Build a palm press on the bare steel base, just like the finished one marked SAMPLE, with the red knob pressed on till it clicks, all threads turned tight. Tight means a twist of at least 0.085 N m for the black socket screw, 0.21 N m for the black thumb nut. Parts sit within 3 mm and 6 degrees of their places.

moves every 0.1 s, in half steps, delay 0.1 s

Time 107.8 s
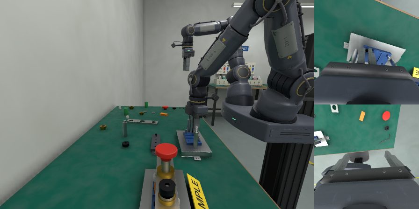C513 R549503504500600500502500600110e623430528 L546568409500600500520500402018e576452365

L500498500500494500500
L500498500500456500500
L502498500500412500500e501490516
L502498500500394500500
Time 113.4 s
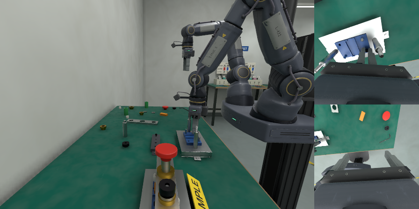C513 R549503504500600500502500600110e623430528 L546568409500600500556500583009e578443385

L500500500500610500500
L500500500500610500500
L500500500500612500500
L500500500500612500500
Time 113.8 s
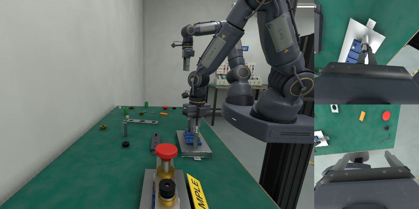C513 R549503504500600500502500600110e623430528 L546569409500600499597500525009e578445379

L502500500502610500500
L502500500502612500500
L502500500500612500500
L502500500500610502500
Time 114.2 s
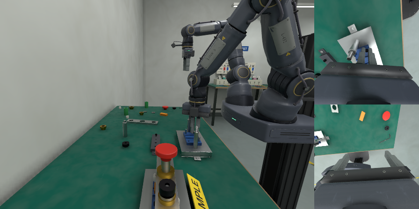C513 R549503504500600500503500600110e623430528 L546569409500600500578500437009e577449370

L502500500500608500500
L502500500500604500500
L502500500500566500500
hold
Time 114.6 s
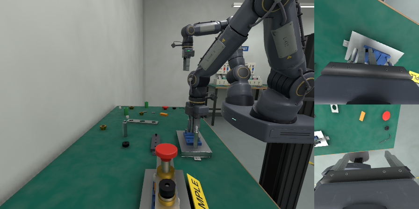C513 R549503504500600500503500600110e623430528 L546569409500600500524500403009e576452366

hold
hold
L502500500500500500510
L502500500500500500506
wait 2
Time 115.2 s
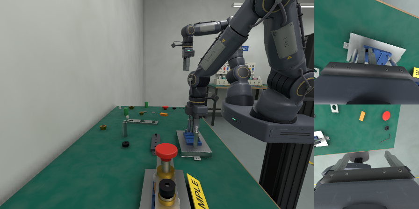C513 R549503504500600500502500600110e623430528 L546569409500600500520500402010e576452365

hold
L502498500
L502498500500476500500e500500498
L502498500500432500500
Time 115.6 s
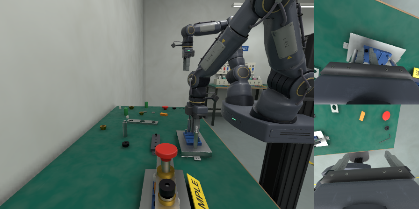C513 R549503504500600500502500600110e623430528 L546569409500600500520500402015e576452365

L500498500500400500500
L500498502500388502500
L502498500500390500500
L502500500500392500500
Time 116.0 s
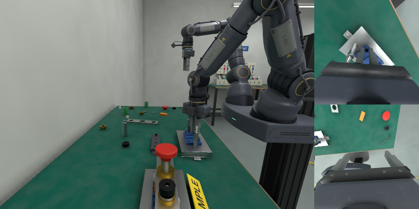C513 R549503504500600500503500600110e623430528 L546569409500600500575500433015e576450369

L502500500500388500500
L502498500500388500500
L502498500500390500500
L502498500500390500500
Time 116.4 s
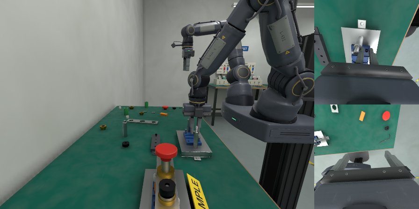C513 R549503504500600500503500600110e623430528 L546569409500600500600500509015e577446376

L502498500500392500500
L502498500500392500500
L502500500500388500500
L502500502500390500500
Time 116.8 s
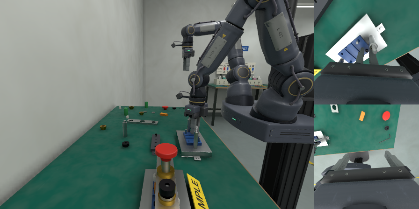C513 R549503504500600500503500600110e623430528 L546569409500600500561500579015e578443383

L502498500500390500500
L502498500500390500500
L502500500500390500500
L500500500500390500500
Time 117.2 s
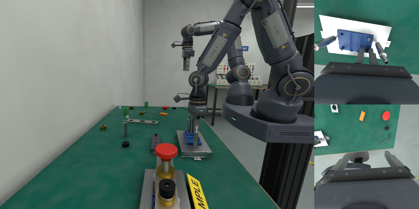C513 R549503504500600500503500600110e623430528 L546569409500600500474500597015e579441394

L500498500500388500500
L502498500500390500500
L502498500500388500500
L502500500500390500500
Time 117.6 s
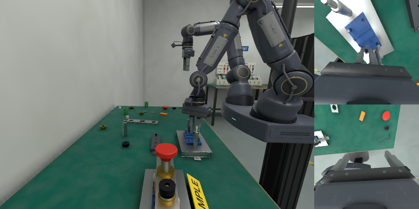C513 R549503504500600500503500600110e623430528 L546569409500600500417500556015e580440401

L502500500500392500500e502502536
L502500500500390500500
L502498500500388500500
L502498500500388500500
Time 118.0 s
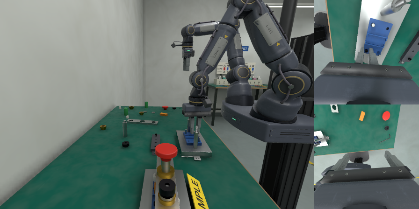C513 R549503504500600500502500600110e623430528 L546569409500600500405500468015e581440412

L502500500500388500500
L502500500498388500500
L502498500498414500500
L502498500500458502500
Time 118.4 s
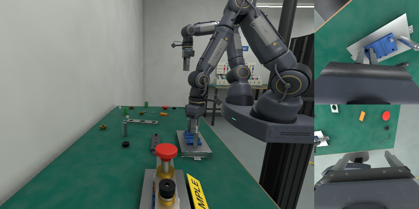C513 R549503504500600500503500600110e623430528 L546569409500600500458500409015e583442422

hold
L502500498500500500500
hold
hold
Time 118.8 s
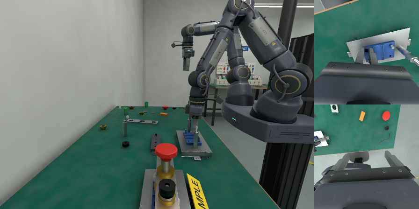C513 R549503504500600500502500600110e623430528 L546569409500600500468500405015e583442422

L502498500500502500485
hold
hold
hold
